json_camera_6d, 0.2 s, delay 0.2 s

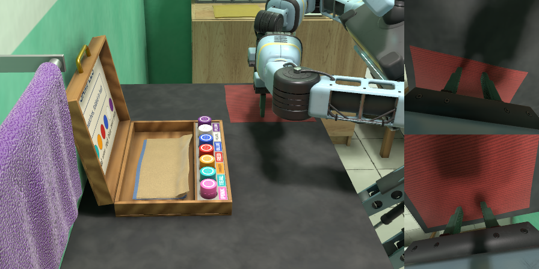R 202 -164 1528, -1 85 53, -100 0 -2, 40. L 204 -65 1369, 0 85 53, -100 2 -3, 43. Base. Camera 680, 0 -85 -53
{"right": {"position": [0.202, -0.164, 1.528], "rotation": [0.018, 0.530, -0.848, -1.000, 0.002, -0.020], "gripper": 0.040}, "left": {"position": [0.204, -0.065, 1.369], "rotation": [0.032, 0.529, -0.848, -0.999, 0.018, -0.027], "gripper": 0.043}, "base": [0.000, 0.000, 0.000]}

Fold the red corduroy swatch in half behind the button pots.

{"right": {"position": [0.202, -0.162, 1.529], "rotation": [0.018, 0.530, -0.848, -1.000, 0.002, -0.020], "gripper": 0.040}, "left": {"position": [0.204, -0.063, 1.370], "rotation": [0.033, 0.528, -0.848, -0.999, 0.018, -0.027], "gripper": 0.043}, "base": [0.000, 0.000, 0.000]}
